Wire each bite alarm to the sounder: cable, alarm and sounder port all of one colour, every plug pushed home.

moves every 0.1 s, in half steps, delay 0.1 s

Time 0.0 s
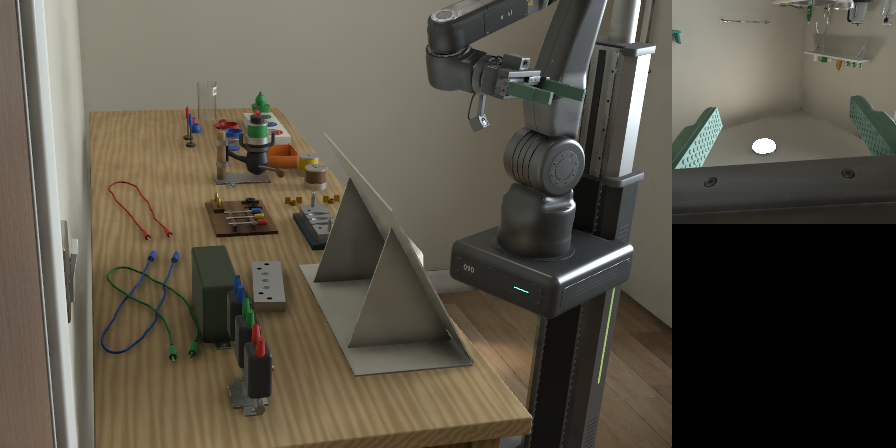C521 R598577605575507434565510575110e621515676

hold
R500494500e500494500
R500480500e500480500
R500464500e500464500
R500454500e502456501
R500454500e502456501
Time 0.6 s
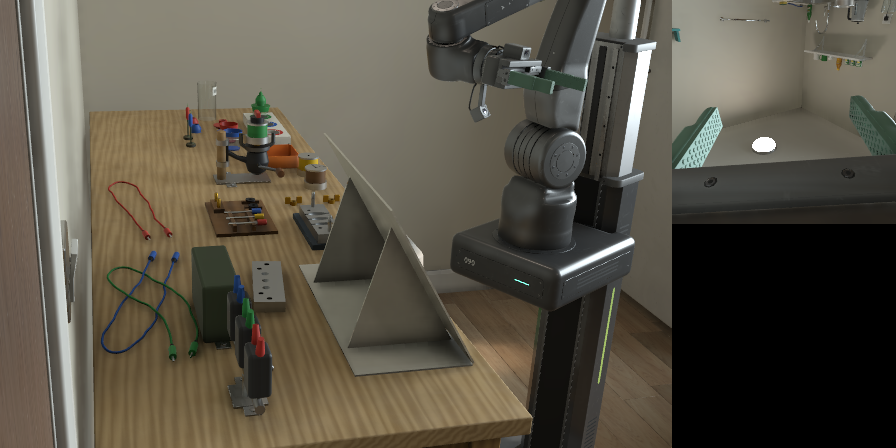C521 R598570605575507434565510575110e622509676

R500462500e496458499
R498476499e494470498
hold
hold
hold
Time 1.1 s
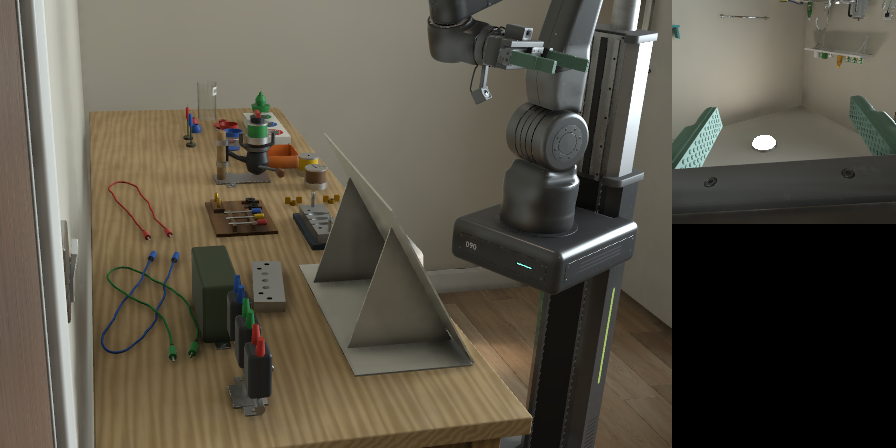C521 R597565605575507434565510575110e621503676

hold
B500500499
B503502492
B509505479
B516508464
B522510450
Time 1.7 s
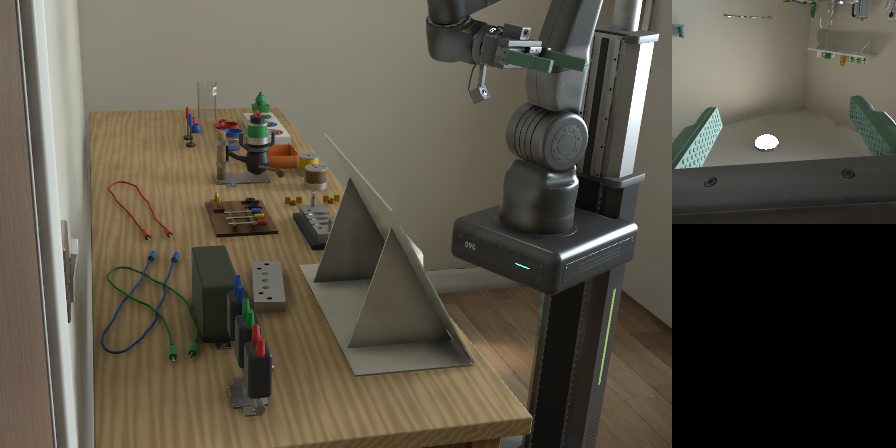C521 R594564604572507431568510573110e620503672

B527512439
R499500497 B530513432
B532514428
B532514427
B531513429
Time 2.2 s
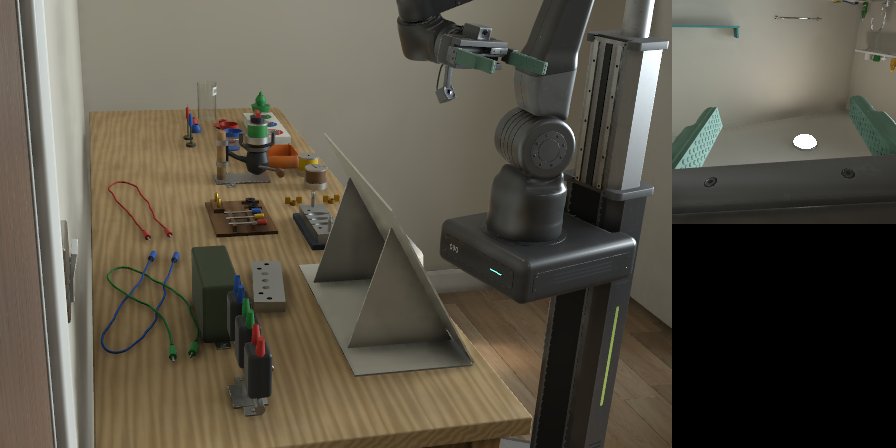C521 R569564597554507416583510554110e610503657

B528512435
B524510445
B518508457
B512506471
B506503486
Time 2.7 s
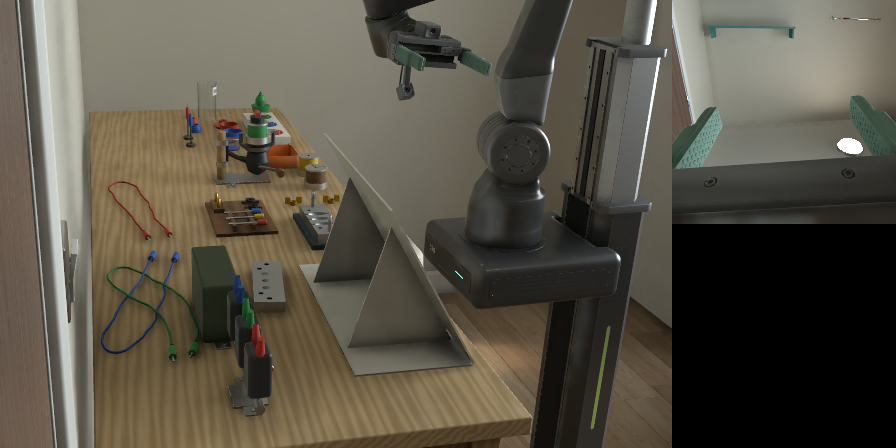C521 R547565596536507407593510536110e601503647

hold
hold
hold
hold
hold
